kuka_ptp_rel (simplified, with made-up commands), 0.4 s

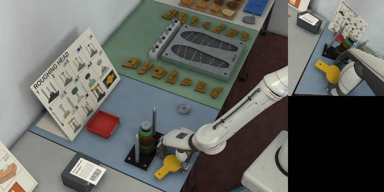R joints -51 9 136 -80 35 106, 423 299 32, 0 0 -100, 100 -4 0, 84, tips 21 13 177, 34 119 178, 9 119 178, -14 57 89, -30 55 82. Torso joints 472. Base. Camera -92 1006 1350, 47 -49 -73, -72 -69 0

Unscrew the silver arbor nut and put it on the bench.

PTP_REL {A1 -2.16, A2 -5.66, A3 -4.95, A4 12.68, A5 14.11, A6 -13.14}
GRIP(57.7)
SET_thumb({thumb_x -0.2, thumb_y 14.2, thumb_z 0.0})
SET_index({index_x 0.0, index_y -15.1, index_z 0.0})
SET_middle({middle_x 0.0, middle_y -15.2, middle_z 0.0})
SET_ring({ring_x 0.0, ring_y -0.1, ring_z 2.6})
SET_little({little_x 0.2, little_y 0.4, little_z 2.8})
